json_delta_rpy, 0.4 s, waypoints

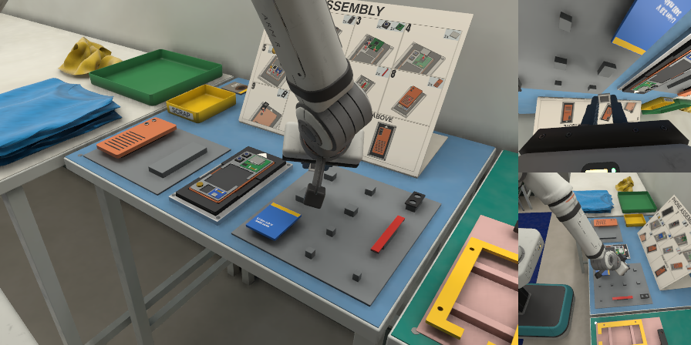R 639 -3 68, 51 47 -73, -62 78 7, 21. Base. Camera 137 -374 450, 59 60 -54, 70 -71 -2

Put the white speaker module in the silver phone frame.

{"arm": {"position": {"x": -53.0, "y": 54.9, "z": 1.3}, "rotation": {"roll": -6.0, "pitch": 9.4, "yaw": 23.4}, "grip": 0.14}, "base": {"forward": 0.1, "left": 0.0, "turn_left": 0.0}}
